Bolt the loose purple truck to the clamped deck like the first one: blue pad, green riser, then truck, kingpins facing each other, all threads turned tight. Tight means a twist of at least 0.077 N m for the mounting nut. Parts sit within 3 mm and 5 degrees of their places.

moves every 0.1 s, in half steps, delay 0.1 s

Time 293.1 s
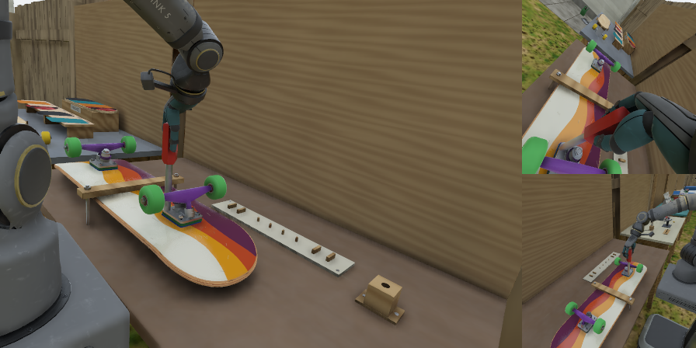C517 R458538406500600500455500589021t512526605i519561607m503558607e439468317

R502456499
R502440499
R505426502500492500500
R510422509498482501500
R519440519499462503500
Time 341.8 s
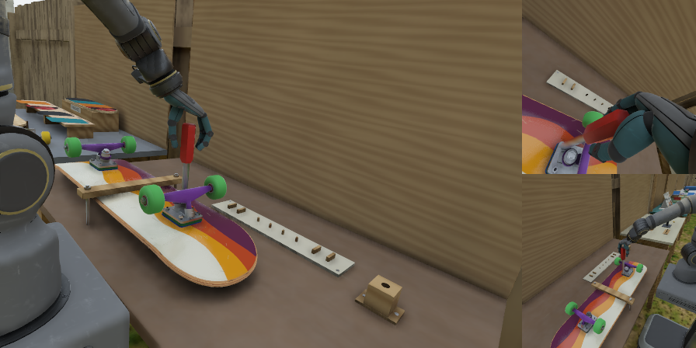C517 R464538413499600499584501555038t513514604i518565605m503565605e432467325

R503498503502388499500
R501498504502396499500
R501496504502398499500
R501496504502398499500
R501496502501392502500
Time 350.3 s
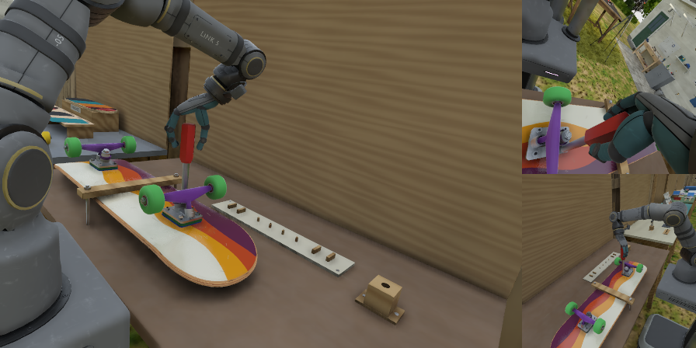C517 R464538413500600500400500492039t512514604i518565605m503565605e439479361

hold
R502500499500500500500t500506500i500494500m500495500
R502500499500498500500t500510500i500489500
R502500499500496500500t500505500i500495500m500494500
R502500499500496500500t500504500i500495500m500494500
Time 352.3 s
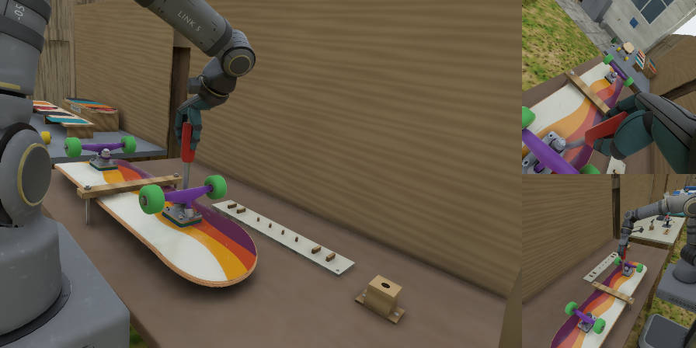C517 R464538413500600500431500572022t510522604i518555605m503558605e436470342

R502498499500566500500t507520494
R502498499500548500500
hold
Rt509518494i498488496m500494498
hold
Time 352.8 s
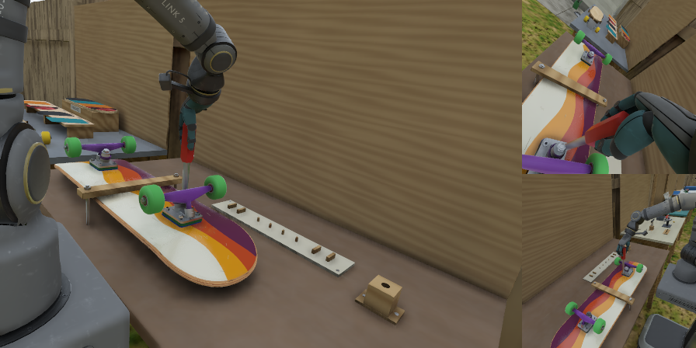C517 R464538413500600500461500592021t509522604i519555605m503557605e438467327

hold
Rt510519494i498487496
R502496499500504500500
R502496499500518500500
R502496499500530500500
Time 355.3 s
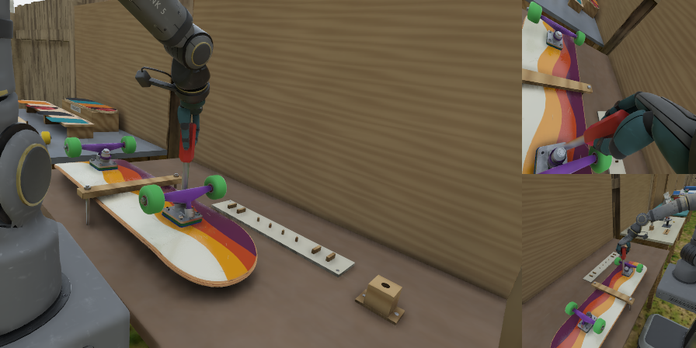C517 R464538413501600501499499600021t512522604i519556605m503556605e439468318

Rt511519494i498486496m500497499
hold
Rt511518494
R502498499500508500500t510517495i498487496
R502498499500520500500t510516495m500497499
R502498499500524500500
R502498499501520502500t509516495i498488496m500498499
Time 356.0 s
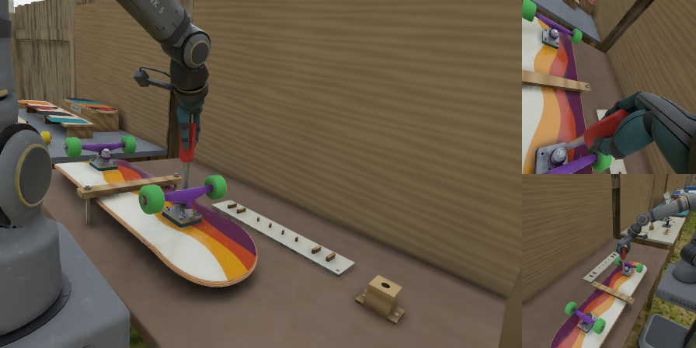C517 R464538413501600501503499600021t512522604i519556606m503556605e438468317

hold
R502498499500504500500t509515495
Rt510516495i498487496
Rt511518494i498486495m500497499
Rt508514496i499489497m500498499
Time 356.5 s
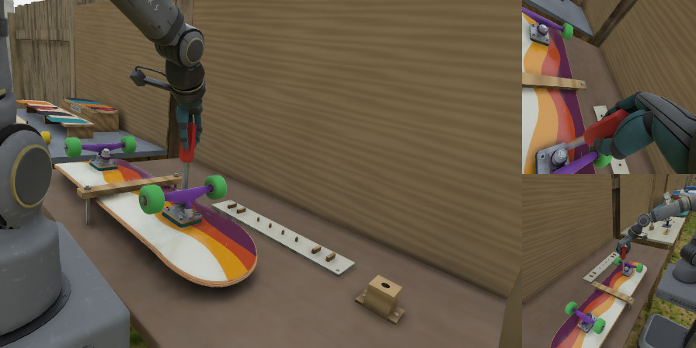C517 R464538413500600501511499599021t511522604i518556605m503556605e438468317

R502500499t503505499i500496499m500499500
R502502499498500501500t500499500i500501500m500501500
R502504499t500499500i500501500m500502500
R504504499498492501500t501498500i500502500m500503500
R504502499498462501500t501498500i500502500m500503500
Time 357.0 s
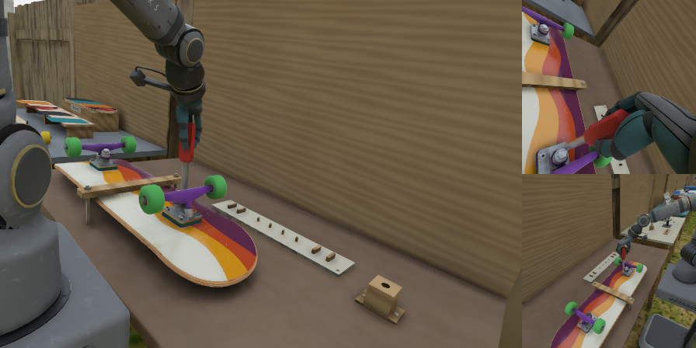C517 R464538413500600500511500599024t510521604i518558606m503557605e438467317

R502502499498426501500t501494500i500506500m500506500e521500535
R501500502500420500500t502493500i499506500m500506500
R501498504503444501500t502495500m501504500
hold
R502498499
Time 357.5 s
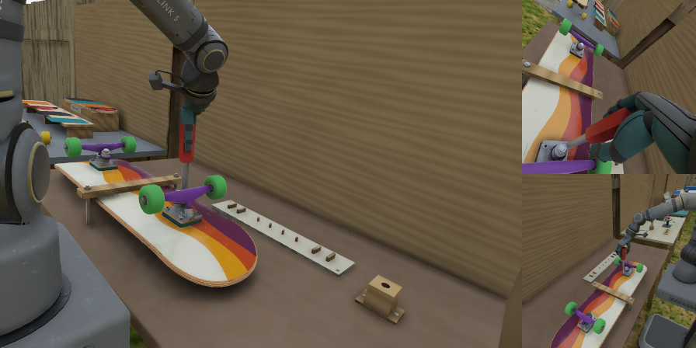C517 R464538413500600500472500596038t512514604i518565606m503564605e440467323

Rm500501500
hold
hold
hold
hold
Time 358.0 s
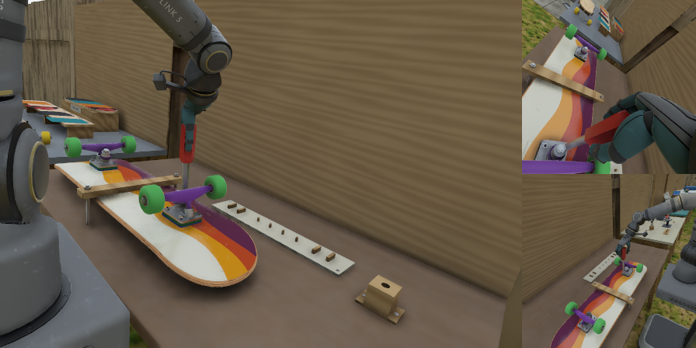C517 R464538413500600500469500595039t513513604i518565606m503565605e440467324

R503502501
hold
hold
hold
Rt501505501i500495500m500496501
Rt500506501i501497501
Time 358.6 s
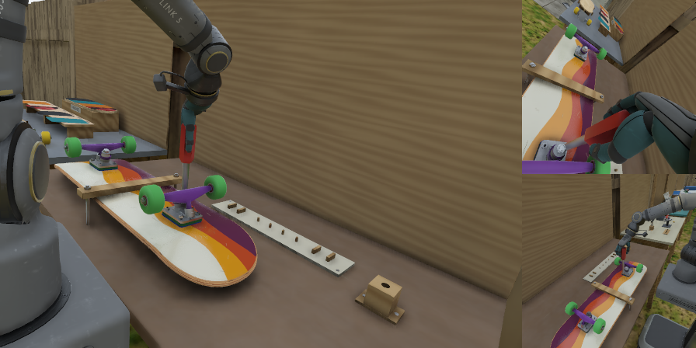C517 R464538413500600500469500595039t513513604i518565606m503565605e440467324

Rt500507501i501497501
Rt501508500i501497501m500497501
Rt501509500i500496500m500496501
Rt501508499i500495499
Rt501511498i499494499m500495500
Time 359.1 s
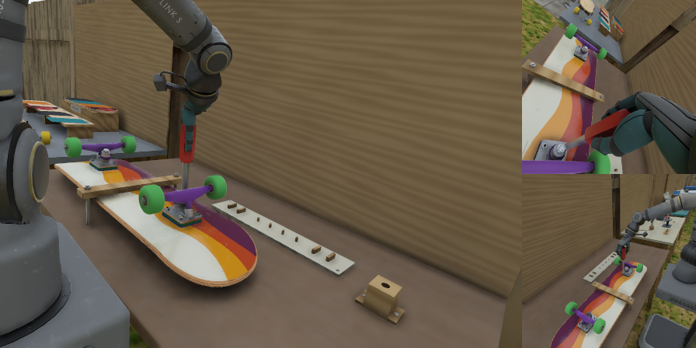C517 R464538413500600500469500595025t513523605i519560607m503560607e440467324

Rt501511498m499495499
Rt501511498m499495499
Rt500511498
Rt500512498
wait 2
R500500500
hold
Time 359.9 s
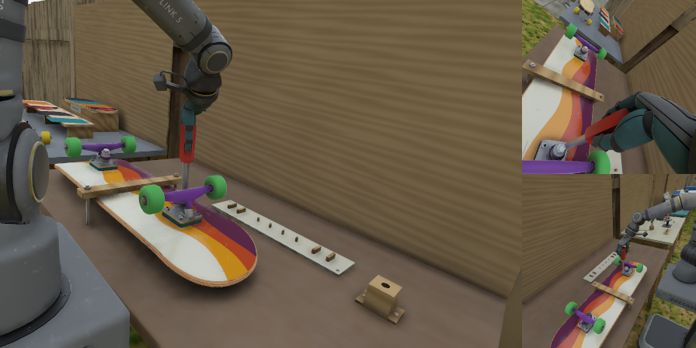C517 R464538413500600500469500595023t513525606i518560607m502560607e440467324

hold
R502490499
R502476499
R502456499502500499500
R502440499
R502426495500494500500
R504420488500484500500
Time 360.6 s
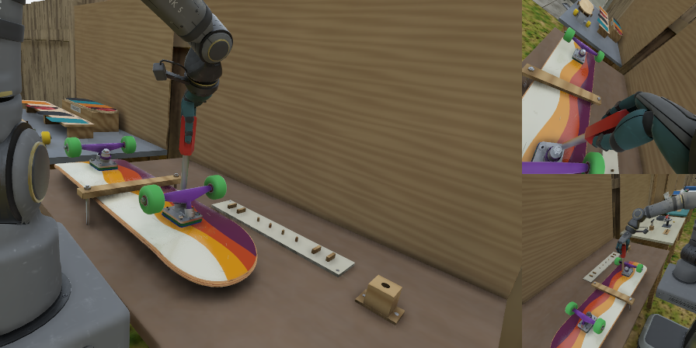C517 R464533413500600500469500595023t513525606i518561607m502560607e440467322

R508440474500464500500
R512466460501446502500
R513486453501434502500
R515494450501430502500
R513496451501430502500
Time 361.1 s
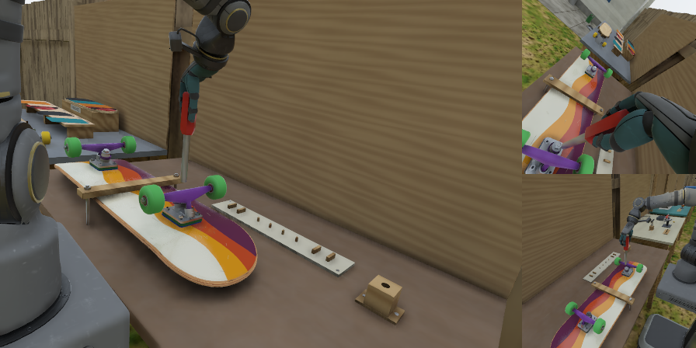C517 R465522408500600501445499583022t513525606i518561607m502560607e441468322

R513496453501434502500
R511498458501442502500
R510498467498454501500
R505498479498470501500
hold
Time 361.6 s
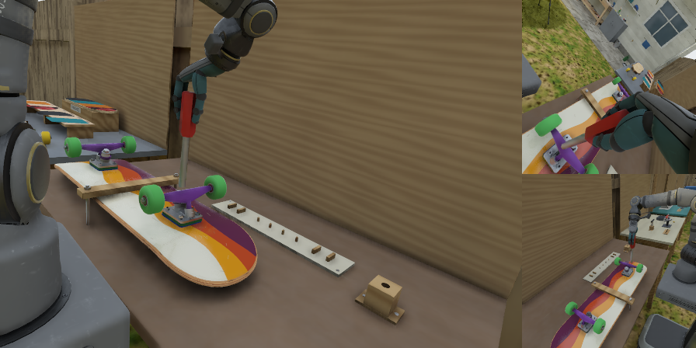C517 R468521398499600501413498550022t513525606i518561607m502559607e438468332

hold
hold
R502500499
hold
R502510499499502498500
R503530497501504496500
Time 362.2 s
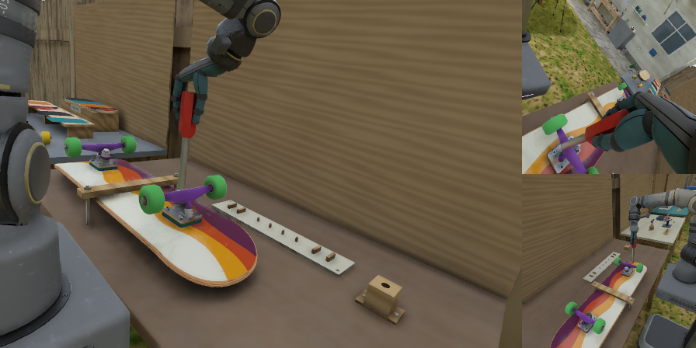C517 R468521397499600500410499544022t513525606i518561607m502559607e437468334

R503550497502504495500
R501564497
R501562497501502497500
R502552499
R502534499
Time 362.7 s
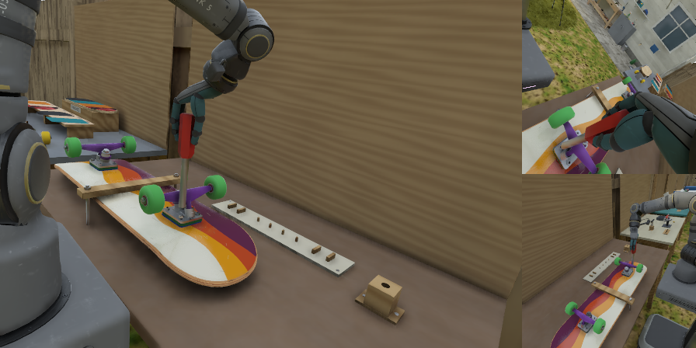C517 R468532396501600501411501546022t513525606i518561607m502559607e437468334

R502518499
hold
hold
hold
hold
R503500501
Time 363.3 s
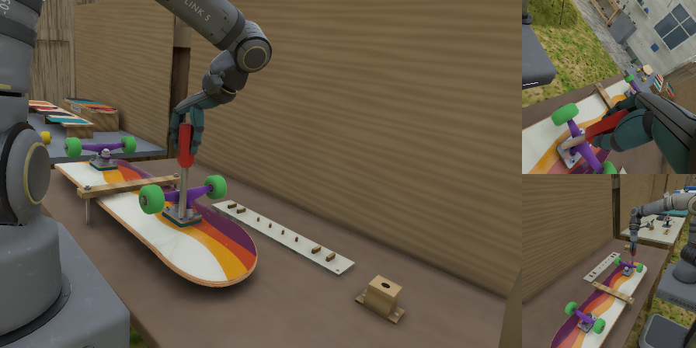C517 R468536396502600501412501547022t513525606i518561607m502559607e437468335

R503502501501500502500
hold
R502504499
R502504499
R502506499
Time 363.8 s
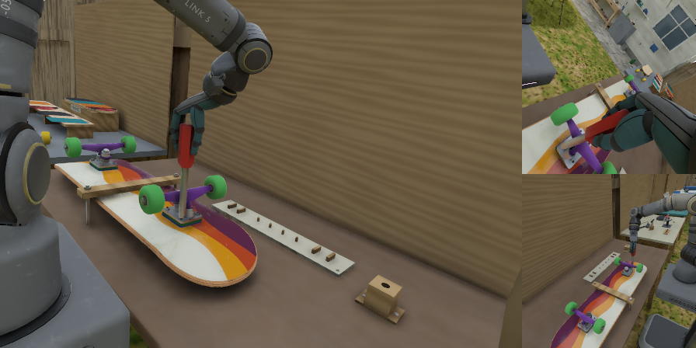C517 R468536397501600501412500547022t513525606i518561607m502559607e437468336

R500506500
R500508500
Re494502508
hold
hold
hold
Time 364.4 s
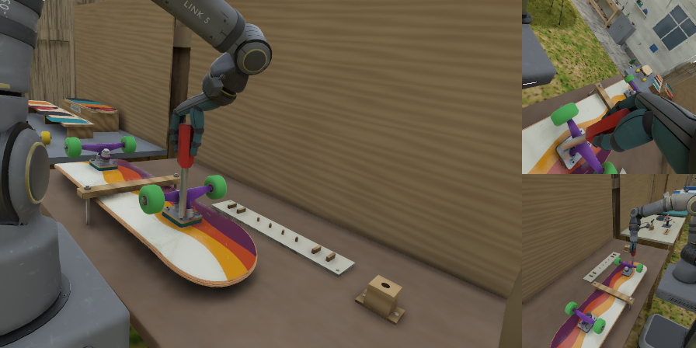C517 R468536397501600501412500547022t513525606i518560607m502559607e436468337

R502506499
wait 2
R502500499
R502494499
R502492499500504500500
R500492500500510500500
R502494499500518500500
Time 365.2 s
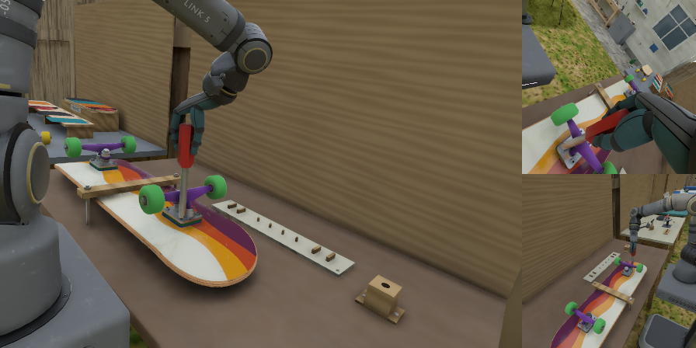C517 R468536397501600501412500547022t513525606i518561607m502559607e437468336

R502496499500524500500
R502500499500530500500
R500500500500532500500
R500500500500530500500
R502498499500526500500
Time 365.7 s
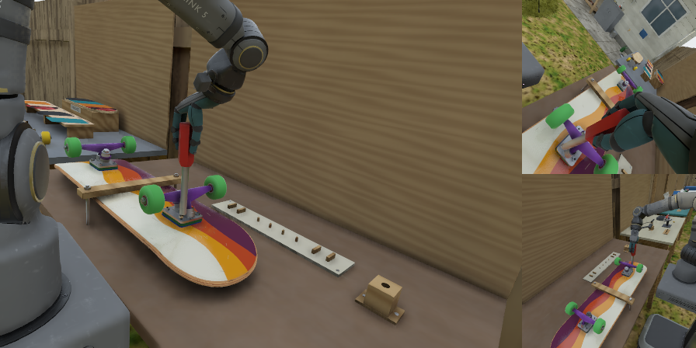C517 R468535397501600501421501562022t513525606i518561607m502559607e440467327

hold
hold
R502500499
hold
hold
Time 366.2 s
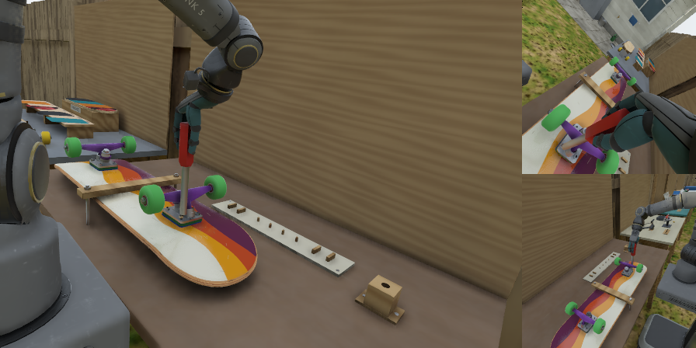C517 R468535396501600501429501570022t513525606i518561607m502559607e442468321

R502500499499500503500
R502498499497500503500
hold
hold
hold
R500502500
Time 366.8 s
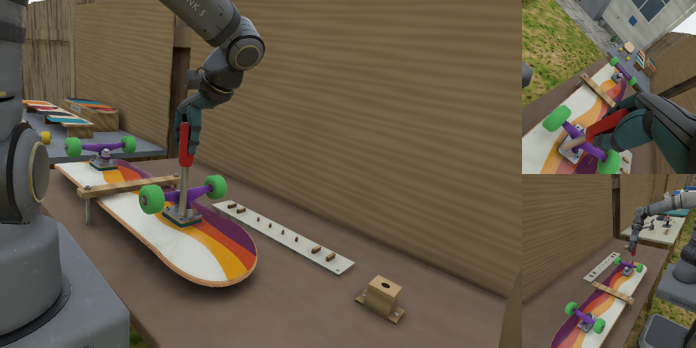C517 R468535396500600499429501570022t513525606i518561607m502559607e441468322

hold
R500504500
hold
R502504499
R502504499
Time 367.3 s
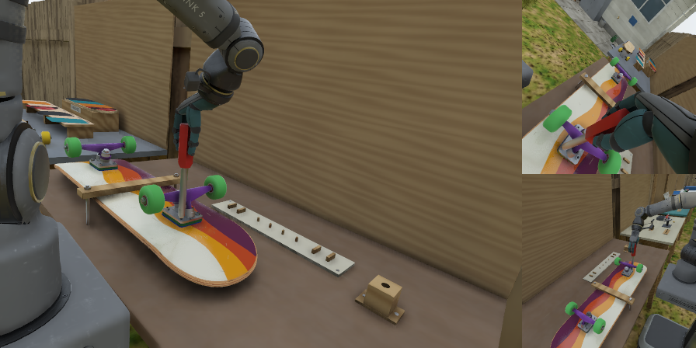C517 R468536396500600499429501570022t513525606i518561607m502559607e441468322

R502506499
R502506499
R502506499
R502506499
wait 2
R503500501
R503494501
R503492501500496500500
R500492500500488500500
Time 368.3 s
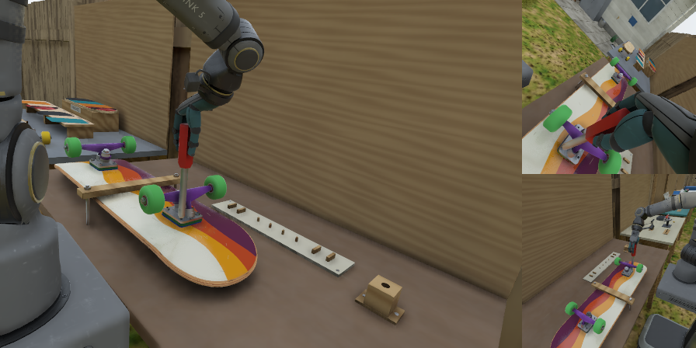C517 R468536396500600499429500570022t513525606i518561607m502559607e441468323

R500494500500478500500
R501498502500470500500
R503500501500464500500
R503500501500462500500
R503500501498460501500
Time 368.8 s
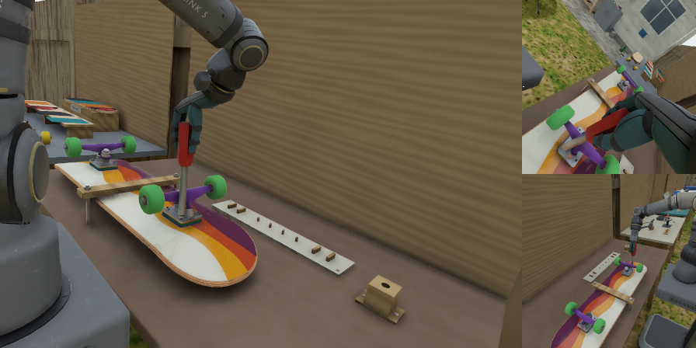C517 R468535396500600499419501558022t513525606i518561607m502559607e438468330

R503500501499458503500e479516575
R501500502499458503500
R500500500501460502500
R502500499500466500500
R502500499500472500500
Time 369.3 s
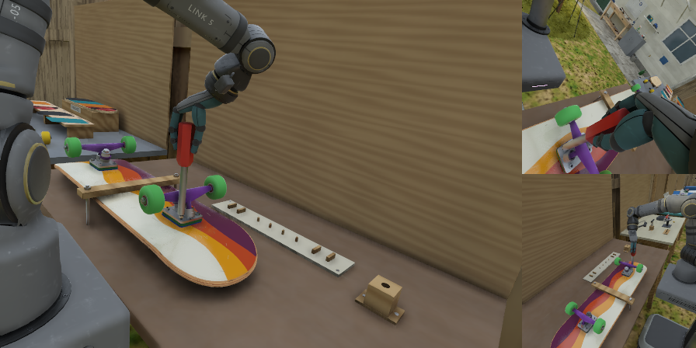C517 R468535397500600499405500531022t513525606i518561607m502559607e435471344

hold
R502498499500492500500
hold
hold
hold
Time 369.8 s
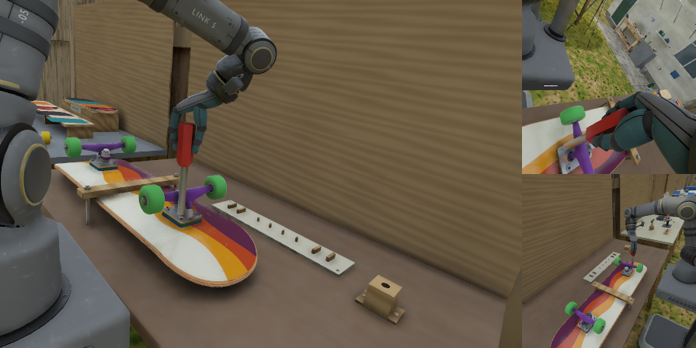C517 R468535397500600499402500519022t513525606i518561607m502559607e435472348

R503500501
R504502501497500499500
R504504501
hold
R502504499
R502504499
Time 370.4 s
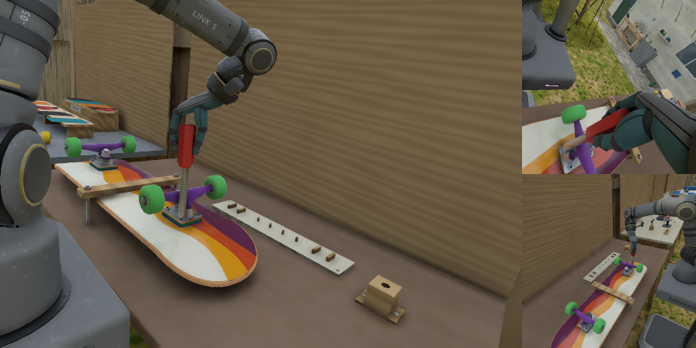C517 R468536397501600498402501519022t513525606i518561607m502559607e435472349

R500506500
hold
R502506499
R502506499
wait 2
R502500499
R502494499500498500500
R503492501500494500500
R503492501500488500500e496504514
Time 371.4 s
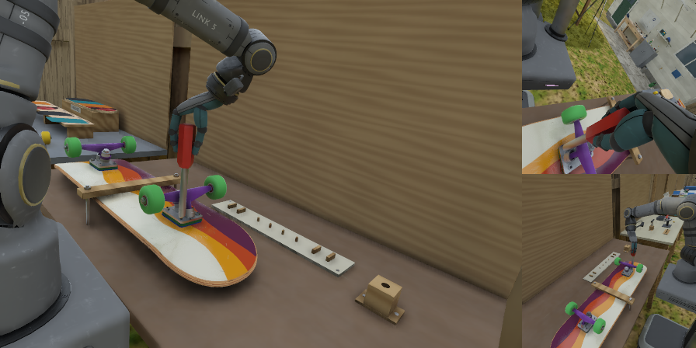C517 R468536397501600498402501519022t513525606i518561607m502559607e435472349

R501494502500478500500e496508520
R500498500500472500500
R500500500501470502500
R502500499501474502500
hold
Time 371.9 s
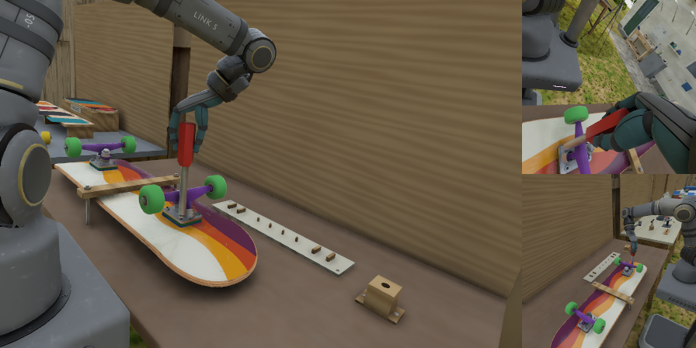C517 R468535397501600498400501504022t513525606i518561607m502559607e435474352

R502500499500492500500
hold
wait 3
R502500499
R502502499
hold
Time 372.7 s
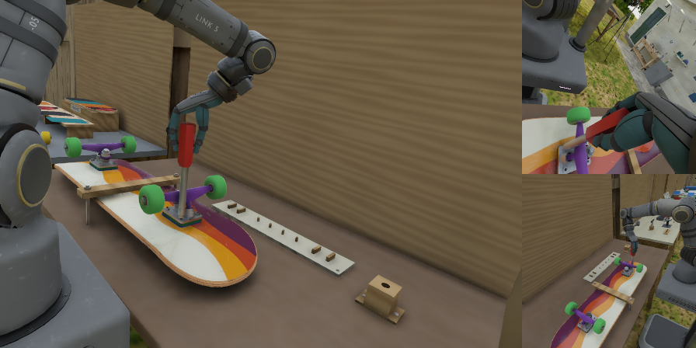C517 R468536397501600498400501496022t513525606i518561607m502559607e435474353

R502504499
R502504499
R502504499
R502504499
hold
R502506499
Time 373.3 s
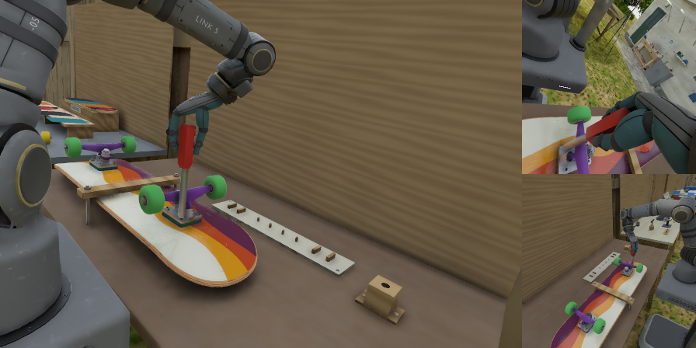C517 R468536397501600498400500496022t513525606i518561607m502559607e435474354

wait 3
R503498501
R503490501
R502490499500506500500
R502490499500514500500
R501494497500526500500
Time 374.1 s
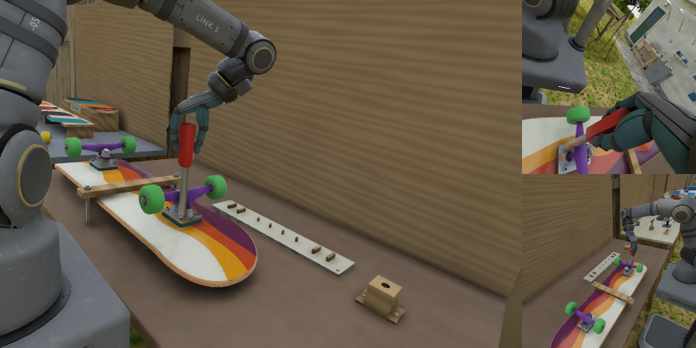C517 R468536397501600498400501498022t513525606i518561607m502559607e435474353

R501498497500534500500e495490480
R501500497500540500500
R501500497500542500500
R501498497500544500500
R501498497500542500500
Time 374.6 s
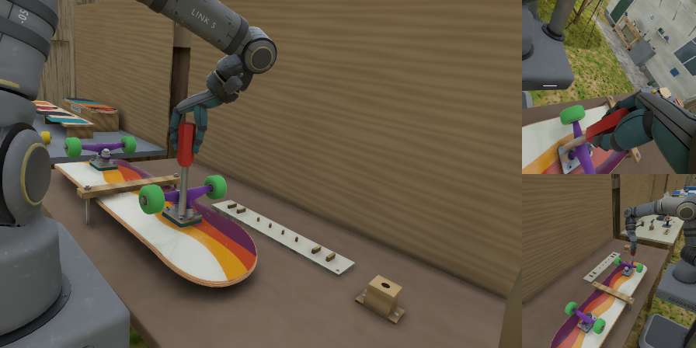C517 R468535397500600498403501524022t513525606i518561607m502559607e434472349

R502500499500538500500
R502500499500530500500
R502500499500520500500
hold
hold
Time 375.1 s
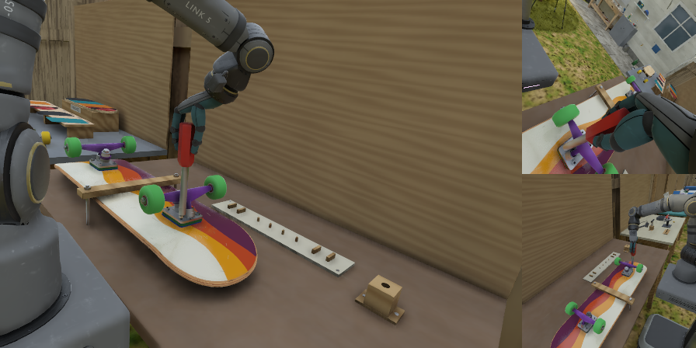C517 R468536397500600498411501546022t513525606i518561607m502559607e435469340

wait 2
R502500499
R500502500
hold
R500504500
R502504499
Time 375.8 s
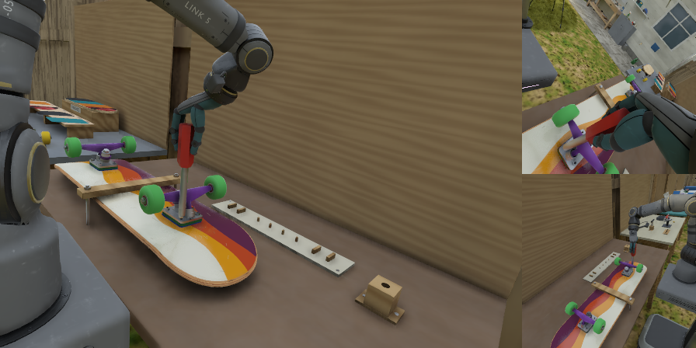C517 R468536397500600498411501547022t513525606i518561607m502559607e435469340

R502504499
R502504499
hold
R502502499
hold
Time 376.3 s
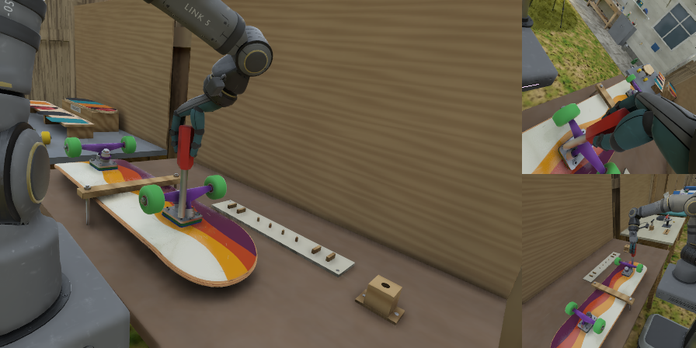C517 R468537397500600498411501546022t513525606i518561607m502559607e435469340

hold
R502500499
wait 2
R502500499500498500500t500501499i500497499m500498499
R500500500t500501500i500499500m500499500
R500502500503496501500t500499500i500501500m500501500
R500502500503496501500i500502500m500502500
R500502500503496501500t500499500i500503500m500503500
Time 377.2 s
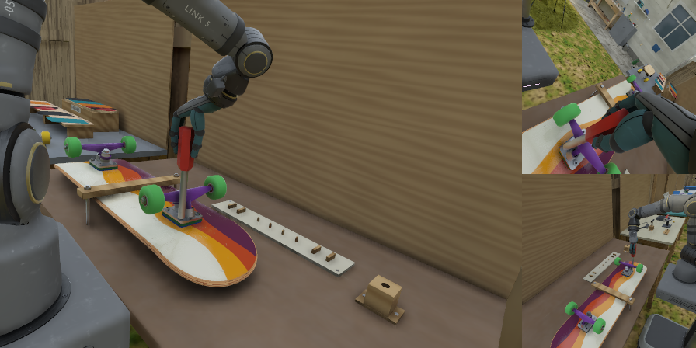C517 R468537397500600498411501545024t513523606i518561607m502559607e435469341

R498502501502496499500t500498500i500503500m500503500
R497502499502496499500t500497500
R497502499502502499500t500497499i500498499m501498499
R501498502502534499500i500495499m501496499
R501498504500570500500t500499499
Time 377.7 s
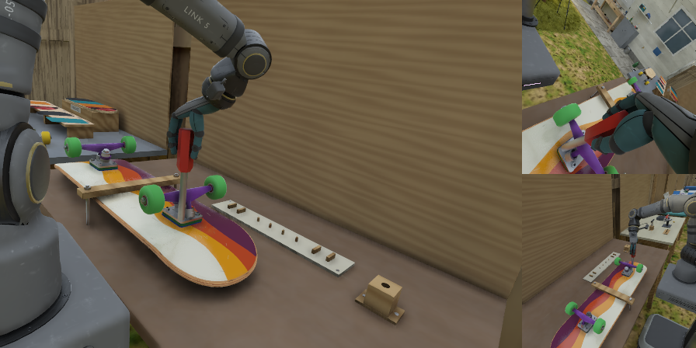C517 R467538397500600500410500543030t513520606i518564607m502562607e435469340

R501498502500602500500t500501499i500496500m501497499
R502498499501622502500m501497499
R504498499502634499500t500502500
R503498501504642499500t501506499i499495499m500497499
R503500501503640497500t501512497i499491497m500496498
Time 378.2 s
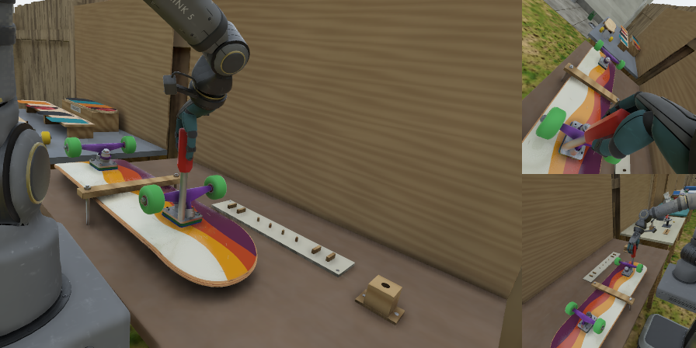C517 R468538397500600499459501591025t512520605i518559606m503557606e443469310

R501502502502636499500t502516496i499488497m500494498
R503500501502632499500t502514496i499490497m500495498
R501498502503630501500
R501498502502632499500m501496499
R501496502502638499500t501513497
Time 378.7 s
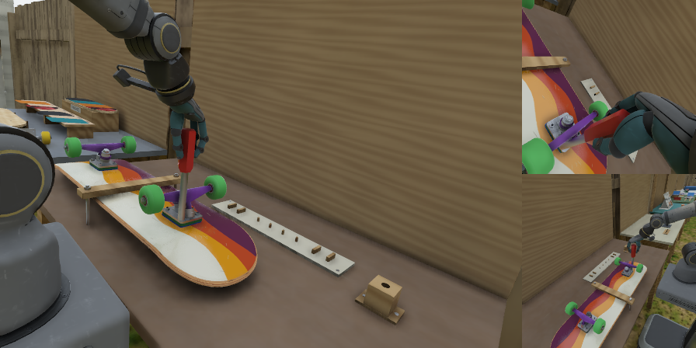C517 R468538396500600499554500584022t512522604i518557606m503555605e422470306

R501496502500642500500
R503496503502646499500t501512497
R503496501502646499500t501511497i500492498m500497499
R504498501501646497500t501510497
R502498499502644499500i500493498e687500594
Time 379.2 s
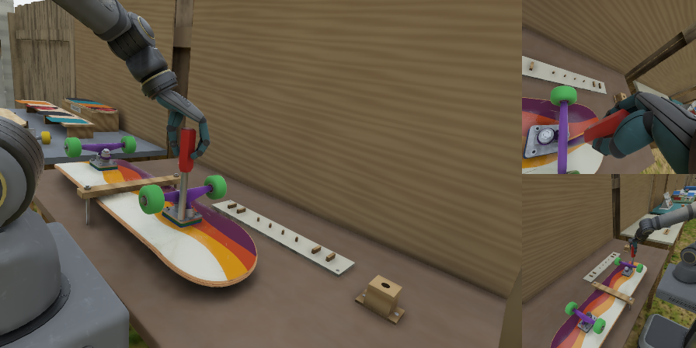C517 R468538397499600499600501496022t512522605i518557605m503555605e418469324

R502498499502644499500t501510498
R500498500499622498500t501512497i499491498
R500502500497580499500t501514497i499490498m500496499
hold
R499500498t501513497i500491498
